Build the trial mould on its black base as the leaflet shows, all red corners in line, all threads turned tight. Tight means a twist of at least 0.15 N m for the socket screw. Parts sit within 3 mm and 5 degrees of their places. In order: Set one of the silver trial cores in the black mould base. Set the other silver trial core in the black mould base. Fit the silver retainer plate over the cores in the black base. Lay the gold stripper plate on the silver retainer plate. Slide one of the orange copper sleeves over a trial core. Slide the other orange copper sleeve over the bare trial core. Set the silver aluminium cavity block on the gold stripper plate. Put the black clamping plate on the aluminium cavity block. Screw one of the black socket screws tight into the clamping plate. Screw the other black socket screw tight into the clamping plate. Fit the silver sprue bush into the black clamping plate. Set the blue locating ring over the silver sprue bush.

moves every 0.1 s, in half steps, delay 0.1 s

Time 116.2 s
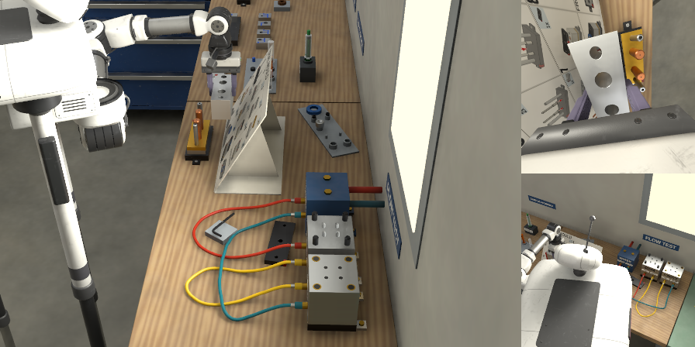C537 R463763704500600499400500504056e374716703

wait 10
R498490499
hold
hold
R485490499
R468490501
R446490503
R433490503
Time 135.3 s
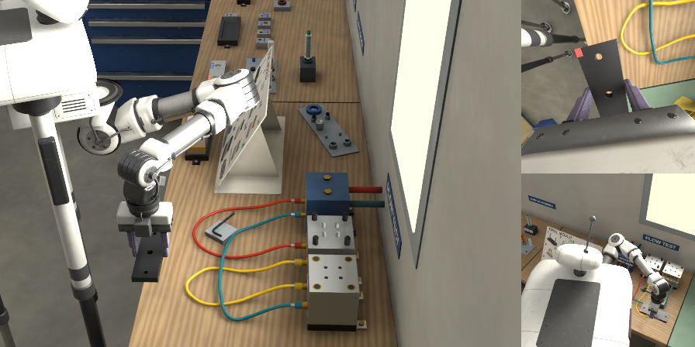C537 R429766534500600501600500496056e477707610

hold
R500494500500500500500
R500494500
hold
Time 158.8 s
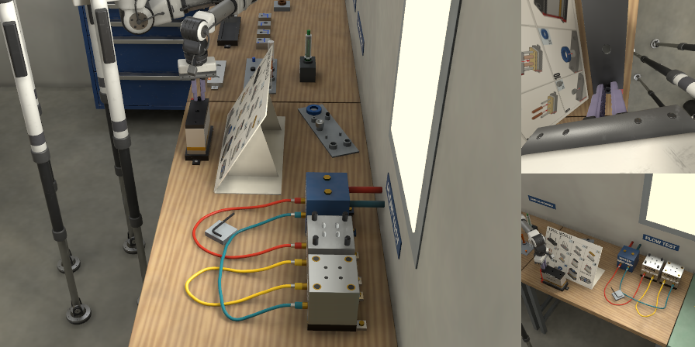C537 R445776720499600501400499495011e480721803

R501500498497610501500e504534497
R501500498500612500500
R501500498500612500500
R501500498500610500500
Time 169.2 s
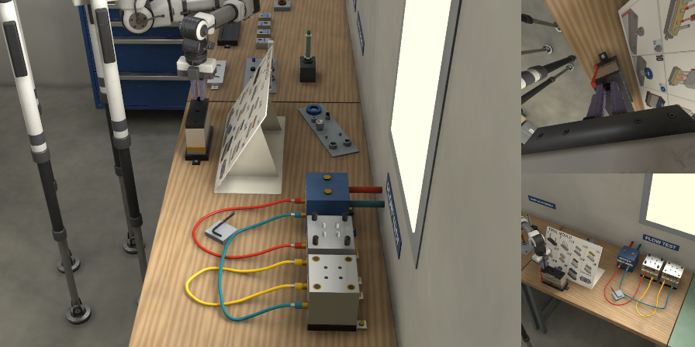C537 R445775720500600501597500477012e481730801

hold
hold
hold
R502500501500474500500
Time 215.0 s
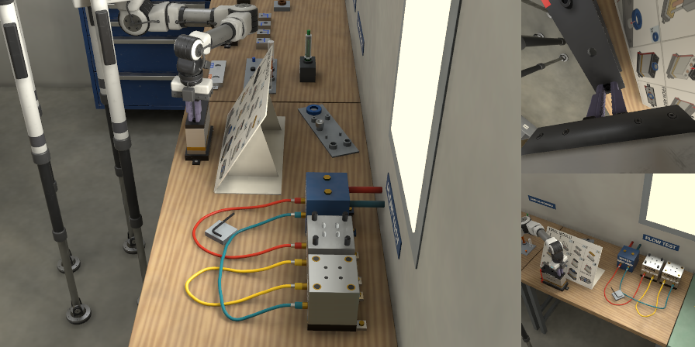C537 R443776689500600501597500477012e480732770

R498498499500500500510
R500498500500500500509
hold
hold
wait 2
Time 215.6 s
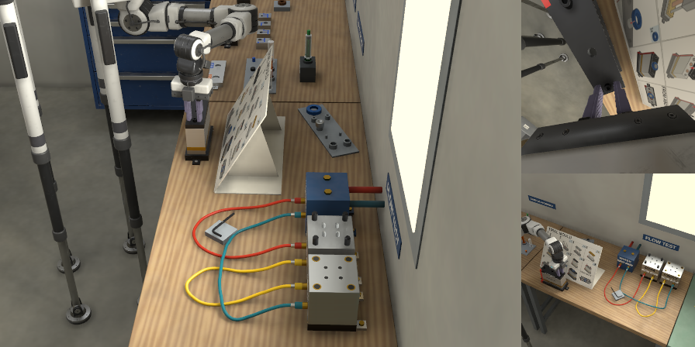C537 R443775689500600501597500477021e479732770

R500502500500476500500
R500502500500432500500
R499500502500398500500
R499500502502388501500
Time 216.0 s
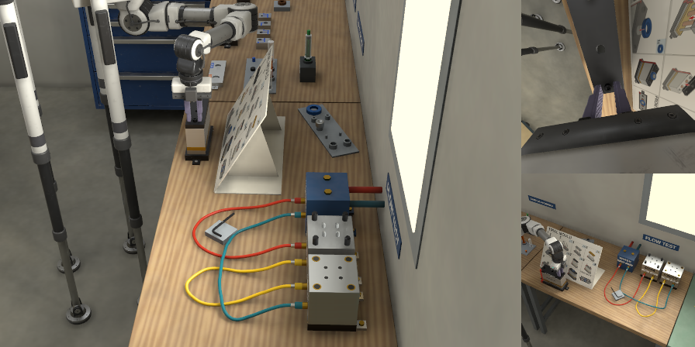C537 R443776689500600501600500509021e479731770

R500500500500386500500
R501500498500386500500
R500500500500386500500e500490504
R500500500500388500500
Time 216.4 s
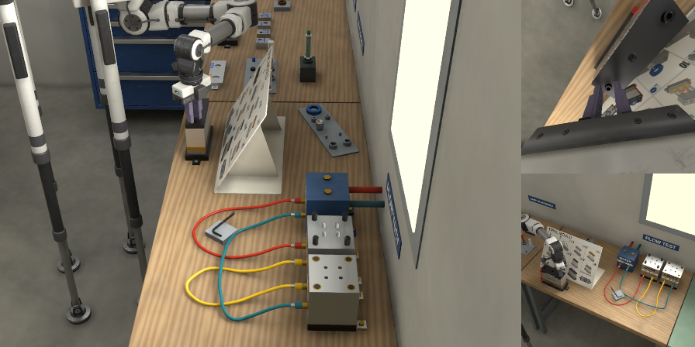C537 R443775689499600501561500579021e479728771

R500500500500388500500
R500498500500386500500
R500500500500386500500
R500500500500386500500e500488504
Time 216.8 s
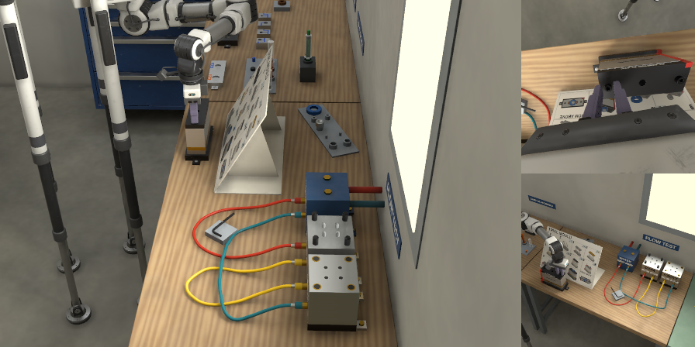C537 R443775689499600501483499599021e479725771

R500500500500386500500
R500500500498386499500
R500500500498388499500
R500500500500388500500
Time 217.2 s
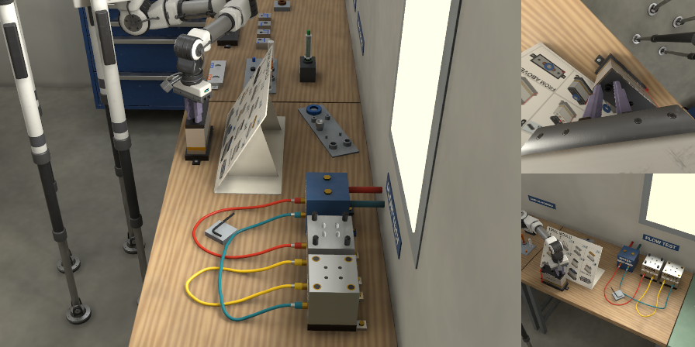C537 R443776689500600500416500554021e479721772

R500500500500386500500
R500500500500386500500
R500500500500386500500
R500500500500386500500
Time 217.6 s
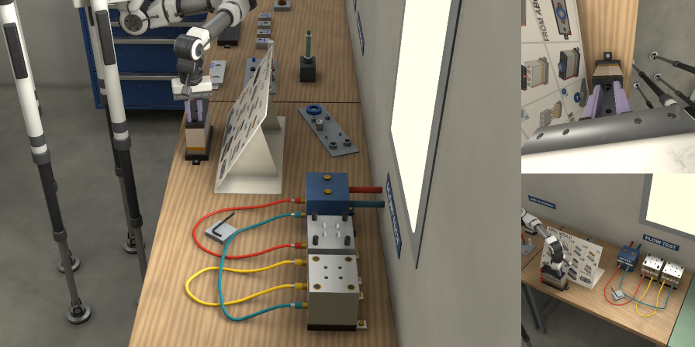C537 R443775689500600500403500475021e477715772

R500500500500388500500e495478502
R500500500500388500500
R500500500500386500500
R500500500500386500500e495482502
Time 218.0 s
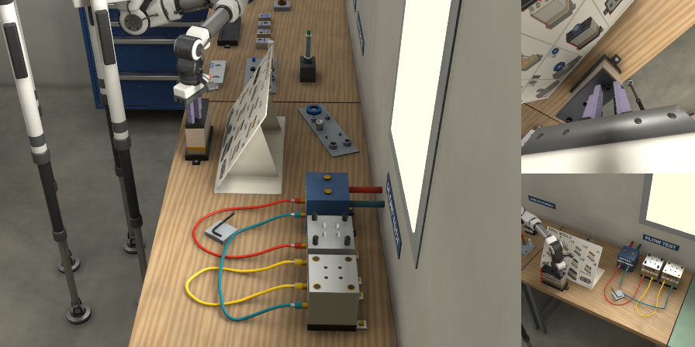C537 R443776689500600501453501412021e476710773

R498500499500386500500e502504501
R500500500500386500500
R500500500500388500500e493480501
R499498502500388500500
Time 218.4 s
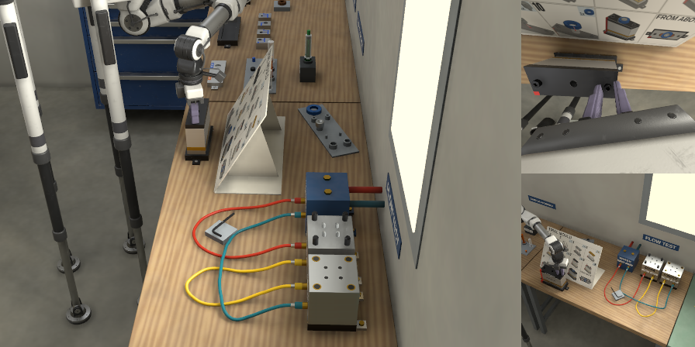C537 R443776689499600501533501406021e475708773

R500500500500412500500
R500500500500454500500
hold
hold
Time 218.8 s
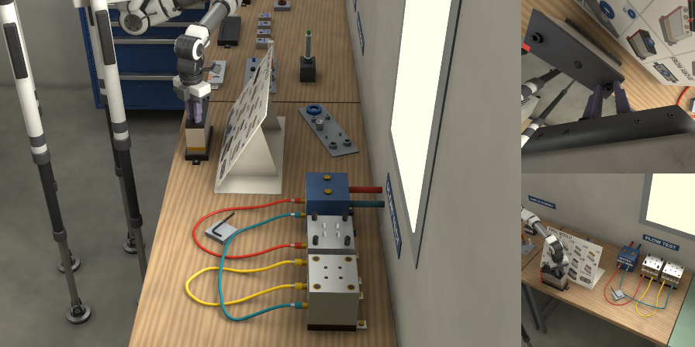C537 R443776689499600501575501434021e473703773

hold
R500500500500500500479
hold
hold
hold
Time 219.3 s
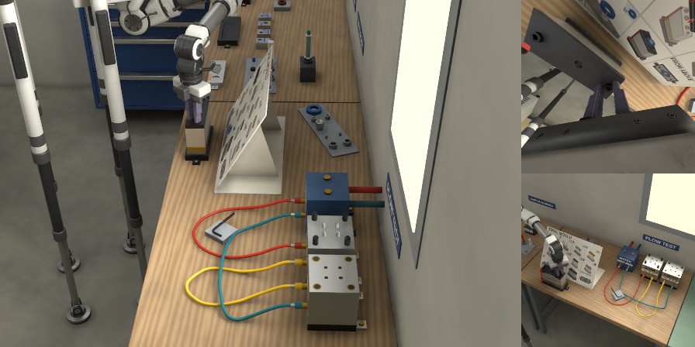C537 R443776689499600501575501434013e473703773

hold
hold
R500500500500526500500
R500500500500570500500e510526498
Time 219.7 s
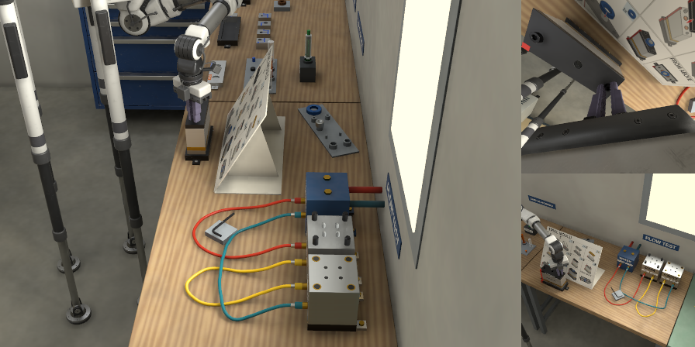C537 R443776689499600501574501432010e473703773

R500500500500600500500
R500500500500610500500
R500500500500614500500
R500500500500614500500
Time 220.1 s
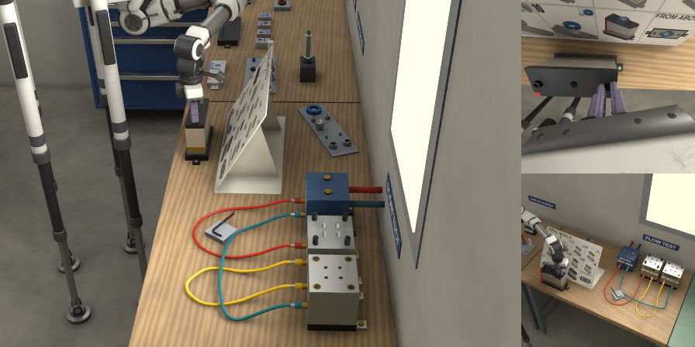C537 R443776689500600501511501401010e476708773

R501498498500614500500
R501498498500614500500e508532497
R501498498500612500500
R501500498500612500500
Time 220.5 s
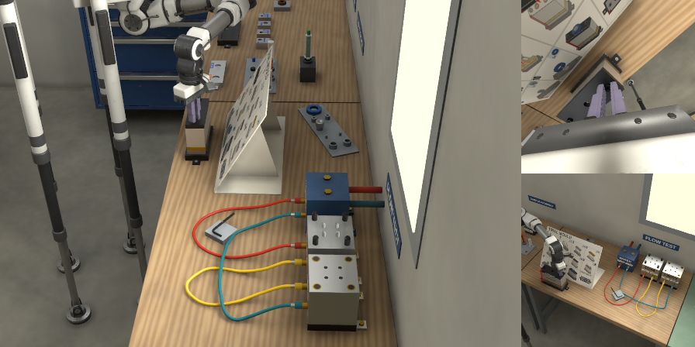C537 R443776690500600501434500425010e477715772

R501500498498614499500
R501498498497614501500
R501498498499614502500
R499498497500614500500
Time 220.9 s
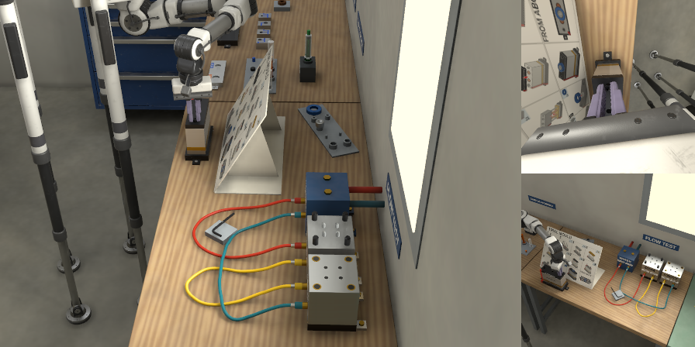C537 R443776690500600500400500497010e478720772

R499500497500614500500e503524495
R499500497500612500500
R499500497499612502500
R499500497499614502500
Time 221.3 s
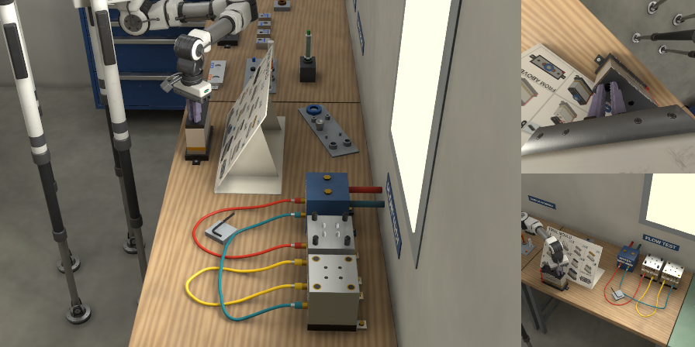C537 R443776690500600501430499571010e479724771

R498500499499614502500
R498500499500614500500
R498498499500614500500
R498498499500614500500e502522496
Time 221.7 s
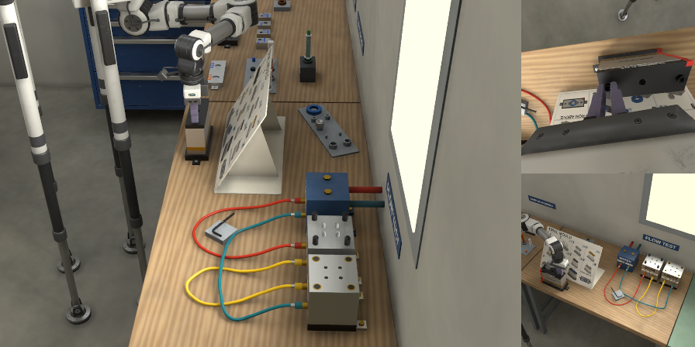C537 R444776690499600501505499600010e479727771

R498498499499614502500
R498498499499614502500
R498500499500614500500e500496500
R498500499500614500500e499480502
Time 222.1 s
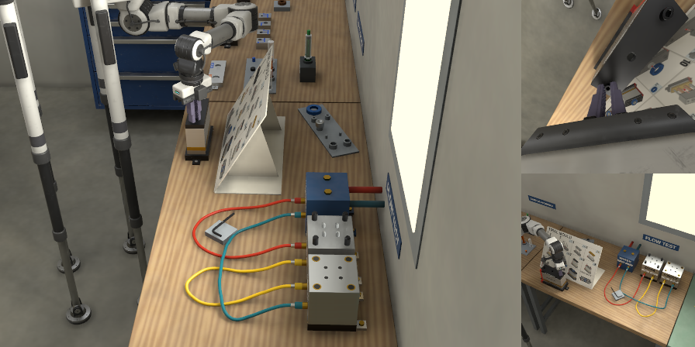C537 R443776689499600501577500564010e480731770

R498500499500612500500
R500500500500612500500
R500500500500590500500
R500500500500546500500
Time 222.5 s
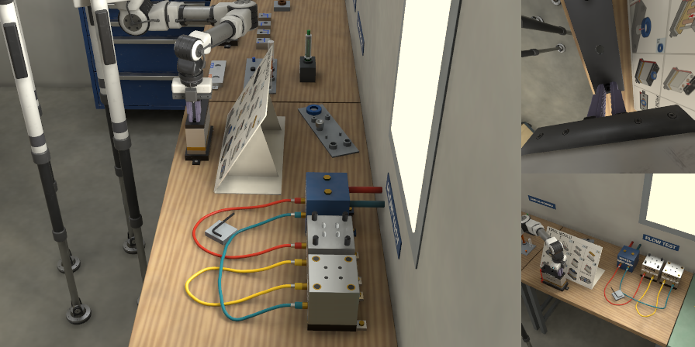C537 R443776689499600501599501488010e479730770

hold
hold
R500498500500500500510
hold
hold
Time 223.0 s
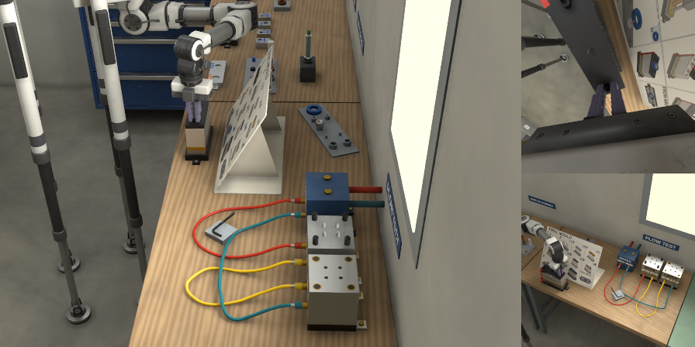C537 R443776689500600501597501477010e479730770

hold
R500500500500492500500
R500502500500454500500
R500502500500412500500
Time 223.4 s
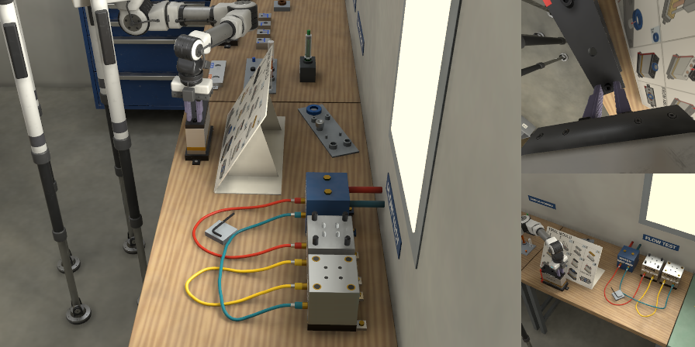C537 R443776689500600501598501482020e479730770

R500500500500390500500
R500500500500386500500
R500500500500386500500
R500500500500386500500
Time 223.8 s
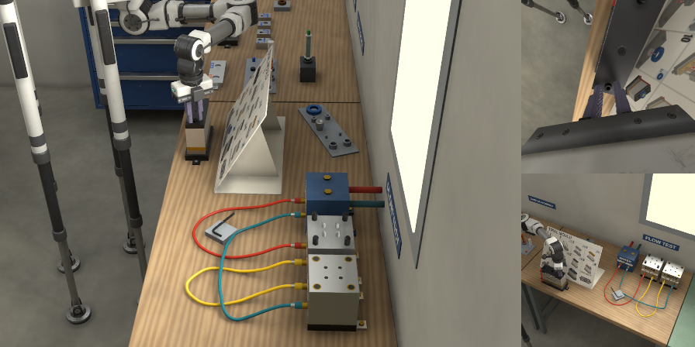C537 R443776689499600501582500557020e479727771

R500500500500386500500
R500500500500388500500
R499500502500388500500
R500500500500386500500e498486504
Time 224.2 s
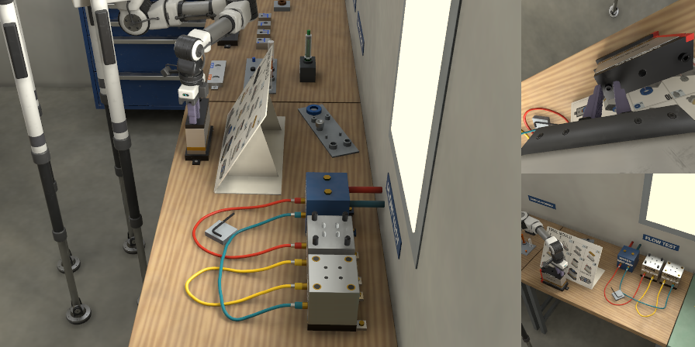C537 R443776689499600501514499599020e479723771

R500500500500386500500
R500500500500386500500
R500498500500386500500
R500500500500386500500
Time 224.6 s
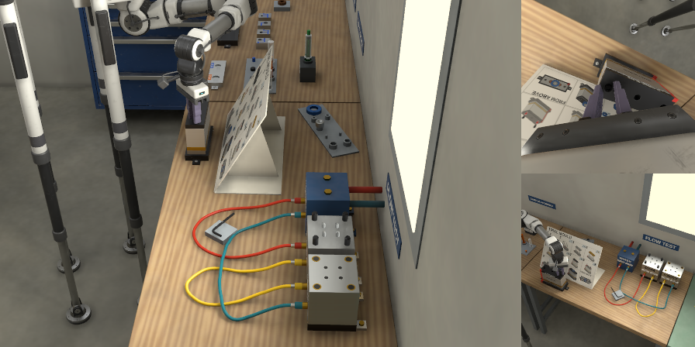C537 R443776689499600501436499577020e478719772

R500500500498386499500
R500500500498386499500
R500500500500386500500
R500500500500386500500
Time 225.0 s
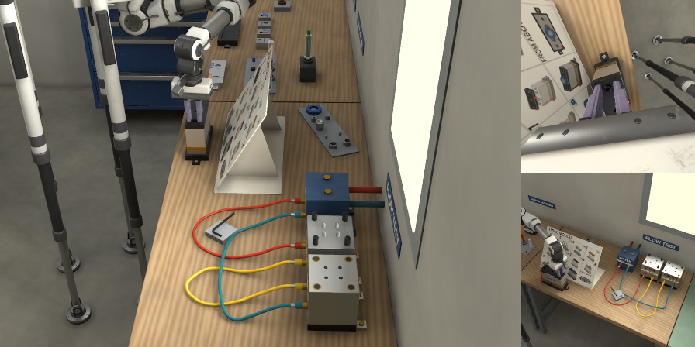C537 R443776689500600500400500505020e477713773

R500500500500388500500
R500498500500388500500e493476501
R500500500500386500500e502502501
R500500500500386500500e503508499
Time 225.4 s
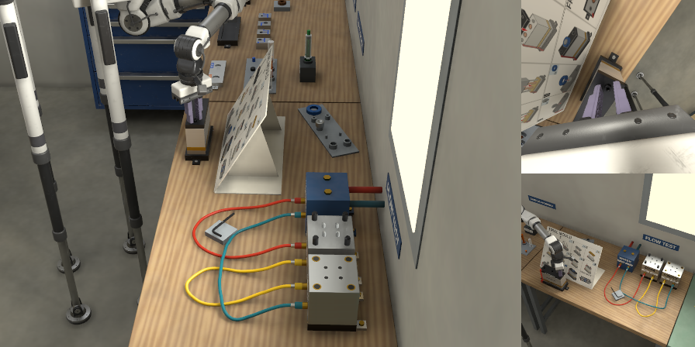C537 R443776689500600501428500430020e475707773

R500500500500386500500e500500500
R500500500500386500500e502504501
R500500500500386500500
R500500500500386500500e494484499
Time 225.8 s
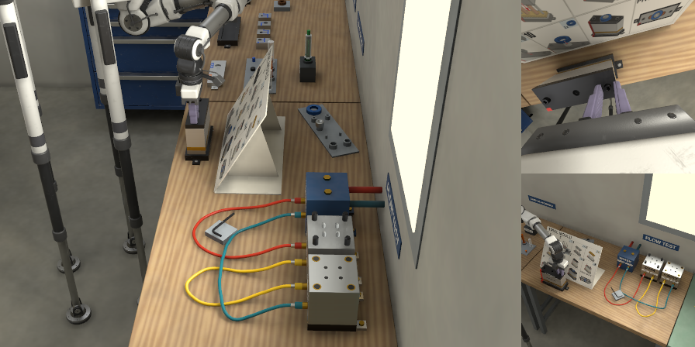C537 R443776689500600501503501400020e476708773

R500500500500386500500
R498500499500394500500
R500500500500434500500
R500500500500474500500
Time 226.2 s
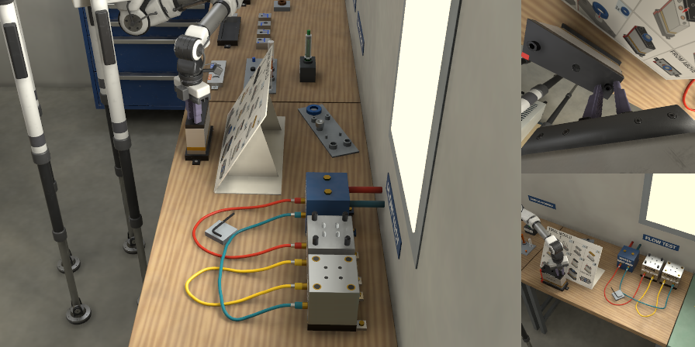C537 R443776689499600501572501431020e474703773

hold
hold
R500500500500502500479
hold
hold
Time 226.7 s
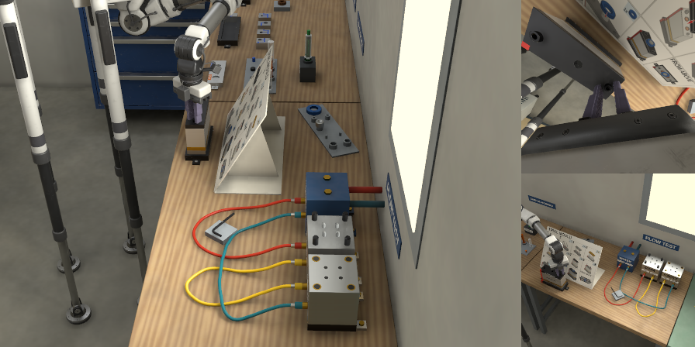C537 R443776689499600501575501434020e473702773

hold
hold
hold
R500500500500508500500
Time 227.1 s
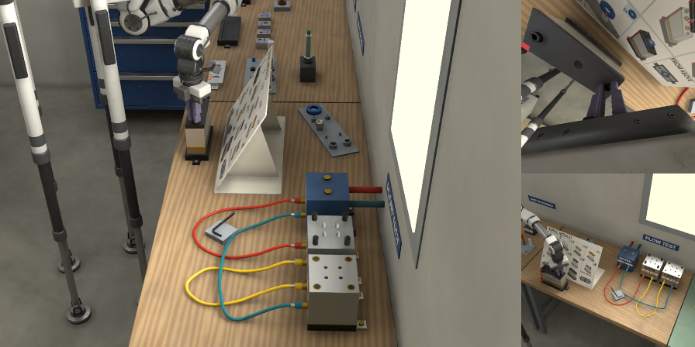C537 R443776689499600501575501434012e473702773

R500500500500546500500
R500500500500588500500
R500500500500608500500
R500500500500612500500
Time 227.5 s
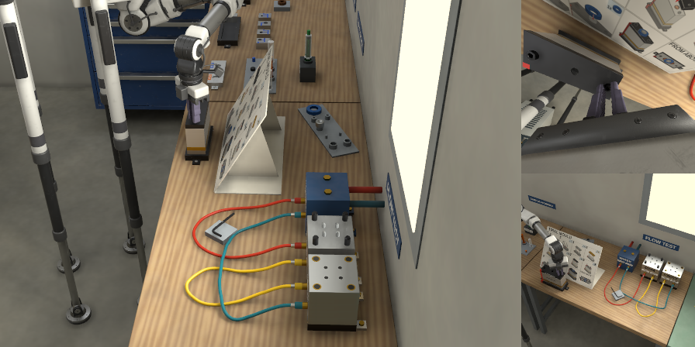C537 R443776689500600501550501413012e474705773

R500500500500614500500e513540498
R500500500500614500500
R501500498500614500500
R501500498500614500500
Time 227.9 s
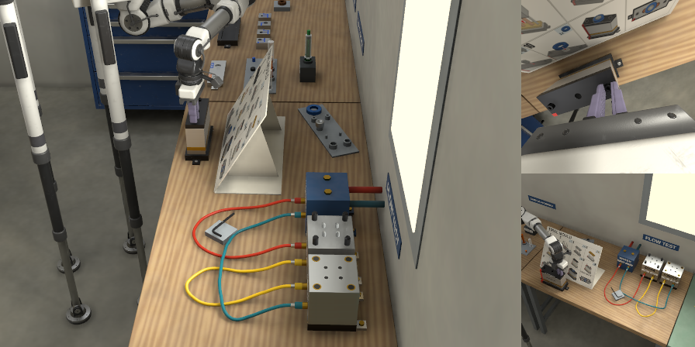C537 R443776690500600501471500404012e477712773

R501500498500614500500
R501500498500612500500
R499500497500612500500
R499500497500614500500
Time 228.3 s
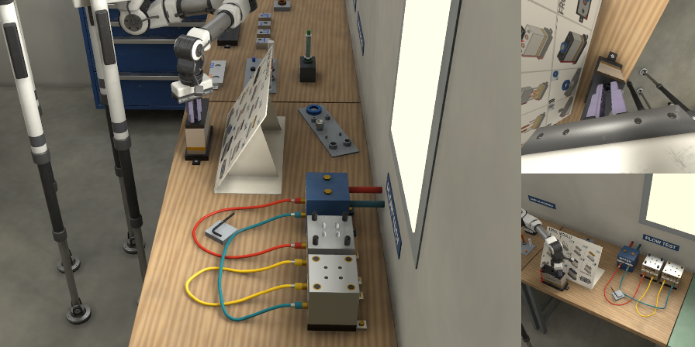C537 R443776690500600501410500457012e478717772

R499500497500614500500
R499500497500614500500e505530496
R499500497499614502500
R499500497499614502500
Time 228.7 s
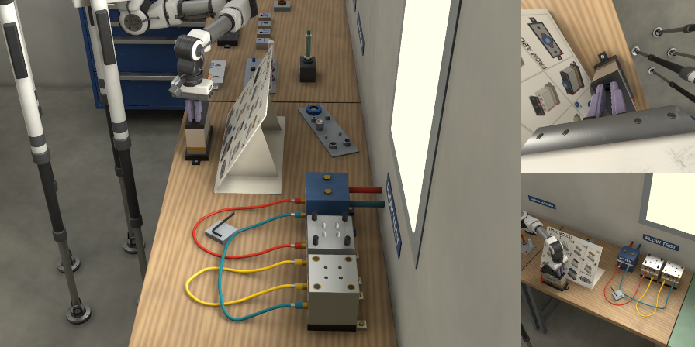C537 R443776690500600501407500537012e479722772

R499500497499614502500
R498500499500614500500
R498500499500614500500
R498500499500614500500
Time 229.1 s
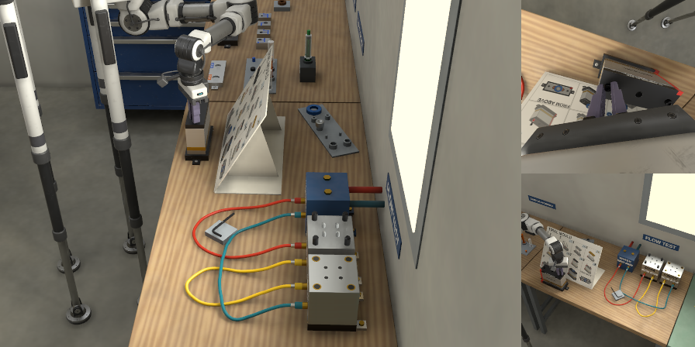C537 R443776690500600501464499593012e479726771

R498500499499614502500
R498500499499614502500
R498500499500614500500e500518496
R498500499500614500500
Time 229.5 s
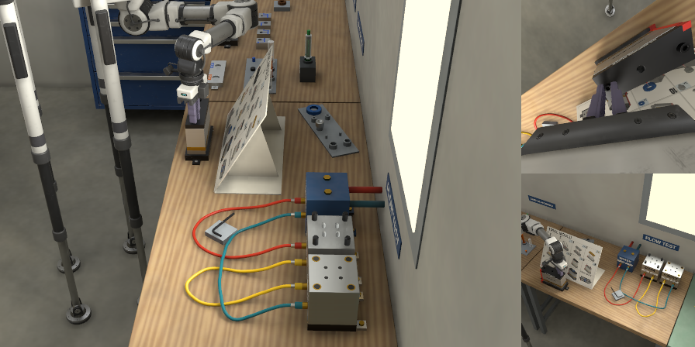C537 R443776689499600501545500589012e479729771

R498500499500614500500
R498500499500614500500
R498500499500614500500
R498500499500606500500
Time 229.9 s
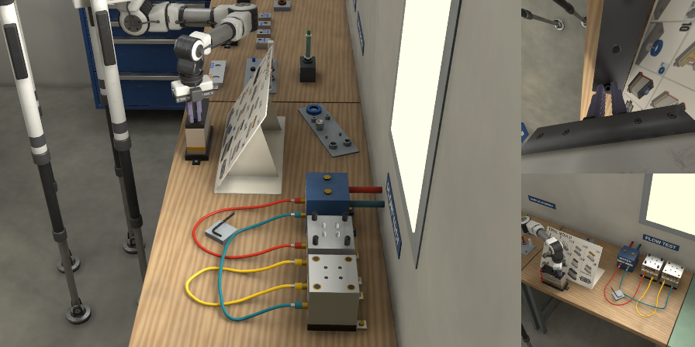C537 R443776689499600501596500527012e479732770

R498500499500568500500
hold
hold
hold
